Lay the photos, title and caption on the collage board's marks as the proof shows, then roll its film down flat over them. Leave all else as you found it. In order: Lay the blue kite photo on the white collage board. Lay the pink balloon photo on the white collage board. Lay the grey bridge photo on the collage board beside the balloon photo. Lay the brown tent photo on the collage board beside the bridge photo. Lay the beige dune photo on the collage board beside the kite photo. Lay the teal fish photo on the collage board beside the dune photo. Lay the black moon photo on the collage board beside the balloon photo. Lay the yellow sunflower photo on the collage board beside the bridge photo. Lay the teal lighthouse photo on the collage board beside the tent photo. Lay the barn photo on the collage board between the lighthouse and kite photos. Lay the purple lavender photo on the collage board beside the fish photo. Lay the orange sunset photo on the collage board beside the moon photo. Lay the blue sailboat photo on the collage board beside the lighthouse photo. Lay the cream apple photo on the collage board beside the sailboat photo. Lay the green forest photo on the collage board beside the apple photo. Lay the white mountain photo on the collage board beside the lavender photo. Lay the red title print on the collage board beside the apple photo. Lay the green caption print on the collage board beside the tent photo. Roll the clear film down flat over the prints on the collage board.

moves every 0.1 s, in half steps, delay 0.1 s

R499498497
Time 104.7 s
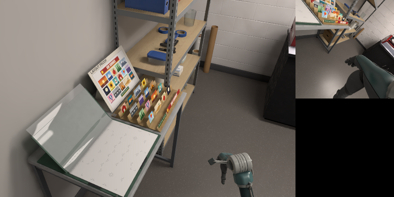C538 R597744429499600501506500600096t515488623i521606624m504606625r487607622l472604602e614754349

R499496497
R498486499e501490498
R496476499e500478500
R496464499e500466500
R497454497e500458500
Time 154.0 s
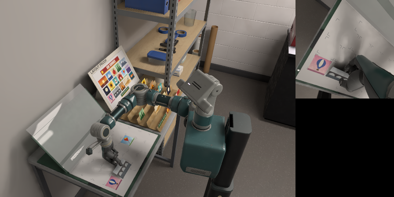C538 R475760447571563468450577540009t515530624i515564626m507543574r490540565l478538558e501706521

R460438546512500527500
R506422554510500522500
R533434574507500517500
R536460591506500513500
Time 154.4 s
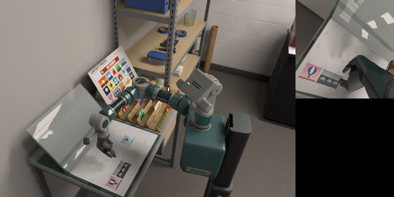C538 R467750456559576473438564545009t515530624i515564626m507543574r490540566l479539559e503696526

R534484603505500510500
R533496605504498508500
R535500606504498508500e585494569
R535498606504498508500
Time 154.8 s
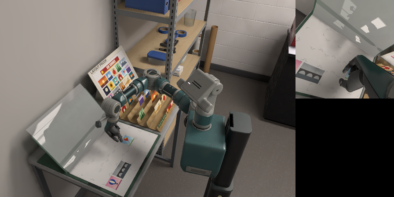C538 R475745479552582476433557547009t515530624i515564626m507543574r490540566l479539559e522693546

R533496605504500508500
R533498605506500508500
R533500605506500508500
R533498605504498508500
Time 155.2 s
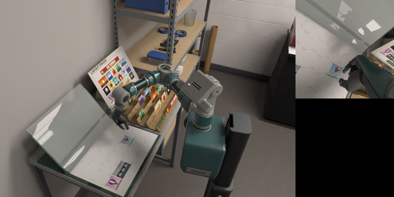C538 R481745499548585478430552549009t515530624i515564626m507543574r490540566l479539559e537693554

R533498605504498508500e601502533
R535498608506500508500
R535500606505500510500
R535500606505500510500
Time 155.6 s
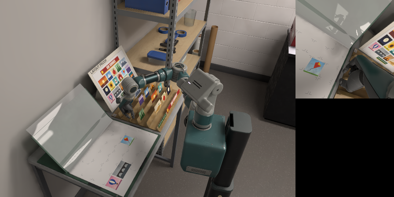C538 R487745522543588481426546549009t515530624i515564626m507543574r490540566l479539559e557694561

R533498607506498508500
R533498607504498508500
R533498605504500508500
R535498606505500510500
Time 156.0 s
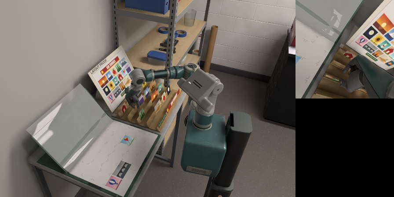C538 R494745545537591483423540550009t515530624i515564626m507543574r490540566l479539559e575695562

R533498605505500510500
R533498605505500510500e553508492
R533498605506500508500
R535498606506500508500
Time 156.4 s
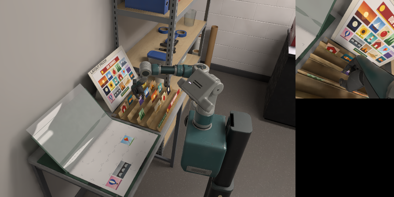C538 R500745567531594486421534551009t515530624i515564626m507543574r490540566l479539559e588696561

R535496606503500509500
R535498606503500509500
R533498605505498510500
R533498605506498508500
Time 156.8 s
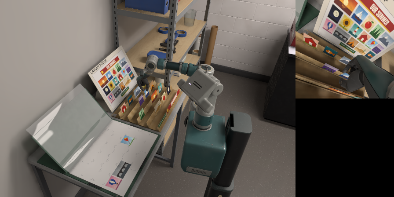C538 R507745590525596488419528552009t515530624i515564626m507543574r490540566l479539559e594696560

R535498606506500508500
R534502603506500508500
R532518588506500508500
R528538568504500508500
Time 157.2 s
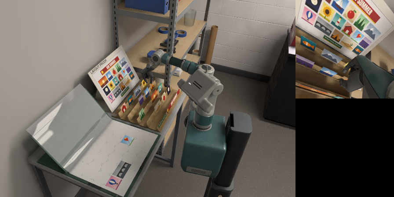C538 R513745613520598491417522552009t515530624i515564626m507543574r490540566l479539559e593696560

R520546536
R511542510
R504524495
hold
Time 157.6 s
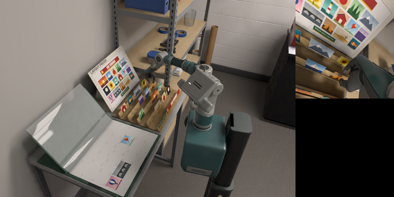C538 R517754622517598492416518552009t515530624i515564626m507543574r490540566l479539559e592696560

hold
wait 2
Rt500502500i500495499
Rt500504500i501493499
hold
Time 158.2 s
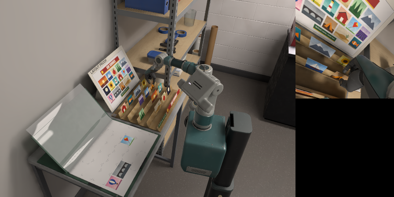C538 R517755622517598492416518552008t515530624i515563626m507543574r490540566l479539559e592696560

Rt500504500i501496500
Rt500504500i500497500
Ri500497500
Rt500504500i500496500
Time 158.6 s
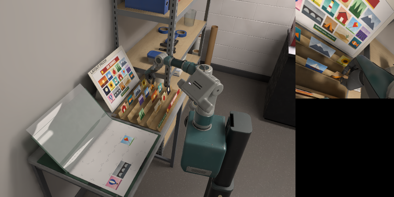C538 R517755622517598492416518552000t515535624i516556625m507543574r490540566l479539559e592696560

Rt500504500i501496500
Rt500504500i501496500
Rt500504500i500497500
Rt500501500i500499500
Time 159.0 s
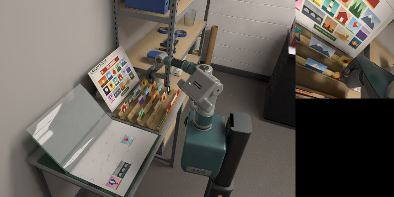C538 R517755622517598492416518552000t515539624i517553626m507543574r490540566l479539559e592696560

Rt500505498i500494498m500500498r500500498l500500499
R503494497i501494497m500500497r500500497l500500497
R504476495t501508498i501494498m500500497
R504450493m500500497r500500497
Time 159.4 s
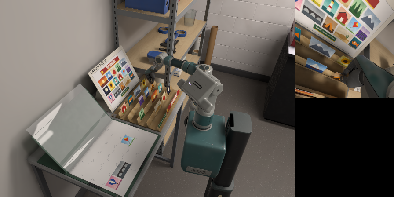C538 R517755622517598492416518552000t515539624i517550625m507543573r490540565l479539558e592696560

R505420485m500500497r500500497l500500498
R502408473m500500497l500500498
R493430443497500495500
R482466412495500488500m500501498r500501498l500501498
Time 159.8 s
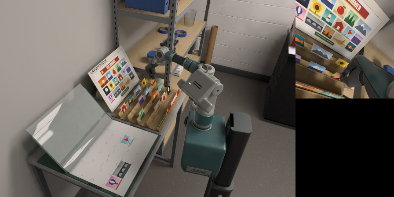C538 R518739618516598493417518552000t515539625i517550625m507543568r490540561l478539555e595695559

R474490393494500486500
R473498388494500486500
R475502389494500487500
R474502391494500487500
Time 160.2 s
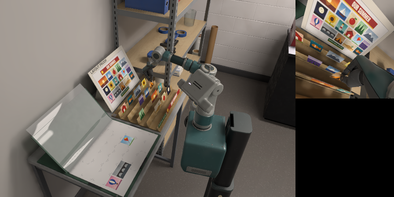C538 R514737600525596490418527551000t515539625i517550625m507544567r490541559l478540553e596695559

R474502391492500487500
R473500388492500485500
R473500388494500486500
R475502389494500487500
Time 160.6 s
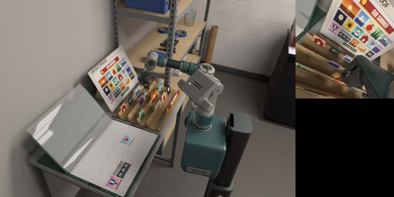C538 R509737577534593486422536550000t515539625i517550625m507544567r490541559l478540553e593695560

R475502389494500487500
R475500389494500487500
R475500389494500486500
R474502391494500486500
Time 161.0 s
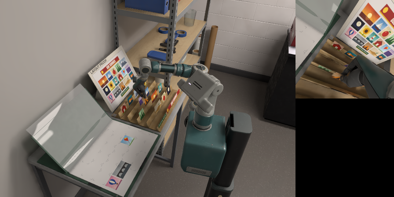C538 R503737555542589482425545549000t515539625i517550625m507544567r490541559l478540553e583697562

R474502391494500487500
R475504389494500487500
R477508390494500487500e420492495
R477512390494500486500e417488490
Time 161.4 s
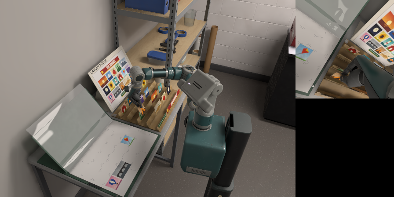C538 R498738532550584479430554547000t515539625i517550625m507544567r490541559l478540553e567699562

R476514391494500487500
R476520391494500487500
R478522392494500487500
R478522392494500486500
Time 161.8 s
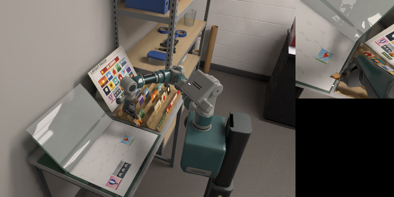C538 R493741510558578476435562544000t515539625i517550625m507544567r490541559l478540553e549699559

R478522392494502487500t501509497i500496499m500500499
R477524390494502487500e414516453
R479524390494500487500e416510448
R478524394494500487500e421496445
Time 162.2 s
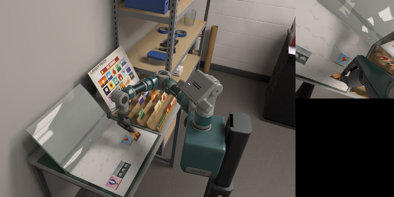C538 R489746488565570472442570542000t515540624i517551626m507544566r490541559l478540553e529702550

R481532408495500490500e433502447
R485540424496500492500e446514451
R493548451497502495500
R497544476
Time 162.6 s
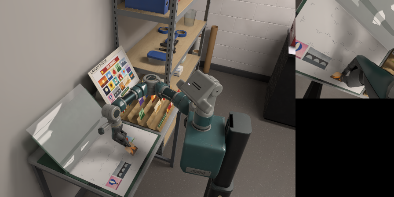C538 R484754467572563470449577539000t515541624i516552626m507544566r490541559l478540553e513705538

R502528494
R503510499
hold
hold
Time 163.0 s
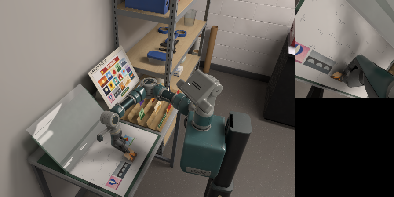C538 R484759466571563469449577539000t515541624i516552626m507544566r490541559l478540553e513707537

R499508497497498501500
R498514499
R500512500497498501500
hold
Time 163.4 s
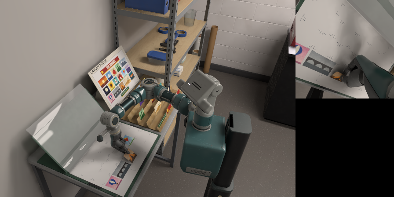C538 R484761466571563469448577537000t515541624i516552626m507544566r490541559l478540553e514708538

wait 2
R501500498t501503499i501497499
Rt500499500i500499500
Ri500501500
Rt500498500i500502500
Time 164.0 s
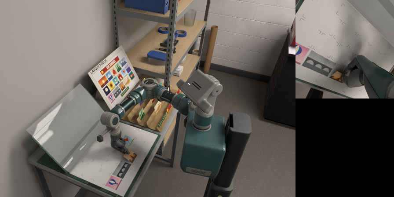C538 R484761466571563469448577537000t515539624i517553626m507544566r490541559l478540553e514708538

Rt500498500i499503500
Rt500497500i499503500
Rt500492500i499509500m500499503r500500502l500500502
Rt500492500i499509500m500500502r500499504l500499504
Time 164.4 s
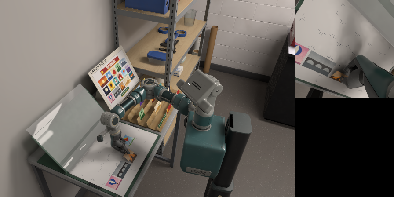C538 R484761466571563469448577537000t515537624i516555626m507544566r490541559l478540553e514708538

Rm500500502r500499505
Rm500500502r500499504l501499503
Rl501499502
Rm499500502r500500502l501500502
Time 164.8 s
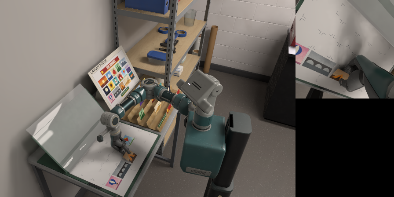C538 R484761466571563469448577537009t515530624i515564626m507544569r490540564l478539558e514708538

R481490506504500508500m499500502
R445476522508500520500m500500502
R444452537512500527500m500500502
R483428545511500525500m500500502
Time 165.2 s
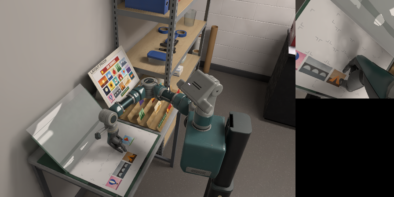C538 R476758469566570471442571540009t515530624i515564626m506544572r490540566l479539559e513706537

R527426559508500520500m500500502
R547446574507500517500m500500502e575466562
R554472587508500515500e590478565
R557488592508500515500e602488562
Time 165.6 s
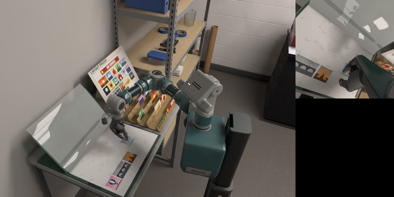C538 R482745486553581476432558544009t515530624i515564626m506544574r490540566l479539559e528697549

R556496594508500513500
R556496594506500513500
R556498594506500513500
R558498594508500515500
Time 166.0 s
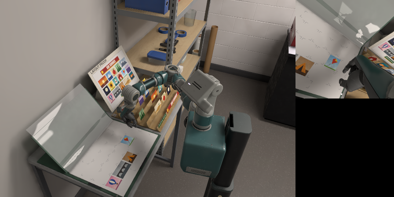C538 R492745503546586480427550547009t515530624i515564626m506544574r490540566l479539559e545697558

R558498594508500515500
R558498594506500514500
R557498596506500514500
R555498596508500515500
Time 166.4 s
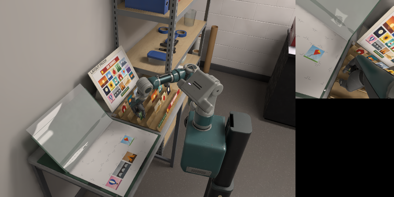C538 R505745526535592484422538549009t515530624i515564626m506544574r490540566l479539559e580697562

R556498594508500513500
R556498594508500513500
R557498596508500515500e618500460
R557498596508500515500e609504455
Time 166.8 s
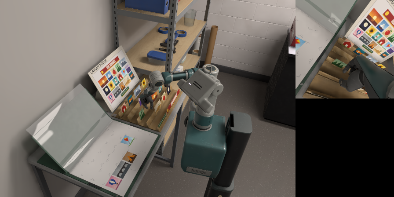C538 R514745544527596489419529550009t515530624i515564626m506544574r490540566l479539559e599695558

R554510587506500514500e592506456
R549530570505500512500
R538544546504500508500
R521548519
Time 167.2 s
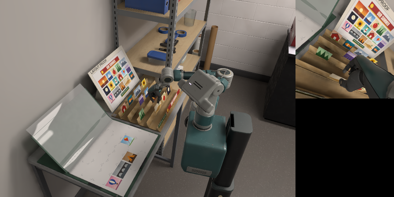C538 R525749561518598492416519551009t515530624i515564626m506544574r490540566l479539559e618696549

R508536502
hold
hold
hold
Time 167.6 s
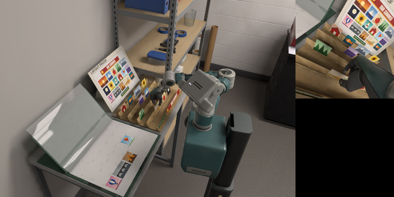C538 R526755563517598493416519551009t515530624i515564626m506544574r490540566l479539559e621695547

hold
R499500497
R497500497
hold
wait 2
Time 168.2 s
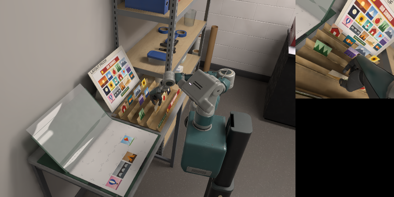C538 R526755563517598493416518551009t515530624i515564626m506544574r490540566l479539559e621695548

Rt500505500i500493500
hold
Rt500505500i501493500
Rt500505500i501492499
Rt500505500i501493499
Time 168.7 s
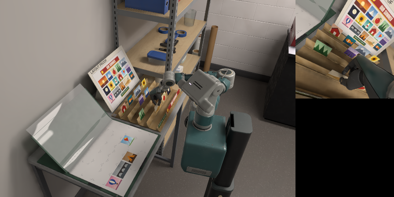C538 R526755563517598493416518551001t515534624i516557626m506544574r490540566l479539559e621695548

Rt500505500
Rt500505500
Rt500502500
Rt501504498i501495498m500500499r500500499l500500499
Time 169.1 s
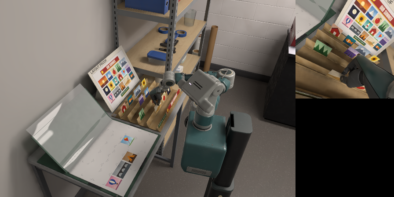C538 R526755563517598493416518551000t515539625i517552626m506544574r490540566l479539559e621695548

Rt501505498i501494498m500500497r500500497l500500497
R501486496t501506498i501493498
R502464494m500500497r500500497
R497446478499500497500m500500497r500500497l500500498
